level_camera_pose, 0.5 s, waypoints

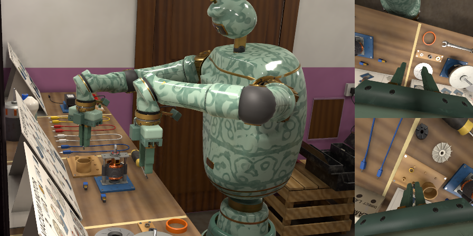R -277 599 1581, -1 100 0, 88 1 -48, 7. L -48 512 1208, 0 100 -1, 34 -1 -94, 41. Base. Camera 682, 2 30 96, 100 -7 0
R431650645499600500588501452007 L488628552500600499534499406041 B500500500

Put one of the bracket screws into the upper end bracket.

R459635621499600500576500435000
